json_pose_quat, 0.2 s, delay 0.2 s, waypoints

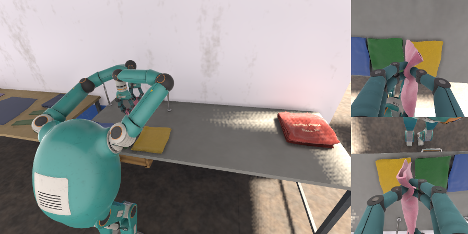R 343 -113 1092, 1 0 -100, -2 100 0, 0, tips 0 -11 144, 12 7 146, -12 7 146. L 507 -107 1090, 0 0 -100, 2 -100 0, 1, tips 0 9 143, 12 -10 146, -12 -10 146. Base. Camera -531 -678 1683, 80 23 -55, 24 -97 -6
{"right": {"position": [0.343, -0.113, 1.092], "rotation": [0.004, -0.010, 1.000, 0.002], "gripper": 0.000, "thumb": [0.000, -0.011, 0.144], "index": [0.012, 0.007, 0.146], "middle": [-0.012, 0.007, 0.146]}, "left": {"position": [0.507, -0.107, 1.090], "rotation": [0.002, 1.000, 0.012, -0.002], "gripper": 0.001, "thumb": [0.000, 0.009, 0.143], "index": [0.012, -0.010, 0.146], "middle": [-0.012, -0.010, 0.146]}, "base": [0.000, 0.000, 0.000]}

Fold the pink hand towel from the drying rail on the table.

{"right": {"position": [0.342, -0.112, 1.090], "rotation": [0.004, -0.008, 1.000, 0.004], "thumb": [0.000, -0.003, 0.140], "index": [0.012, -0.002, 0.142], "middle": [-0.012, -0.003, 0.142]}, "left": {"position": [0.506, -0.110, 1.088], "rotation": [0.002, 1.000, 0.009, -0.002], "gripper": 0.000, "thumb": [0.000, 0.000, 0.140], "index": [0.012, -0.002, 0.143], "middle": [-0.012, -0.002, 0.143]}}
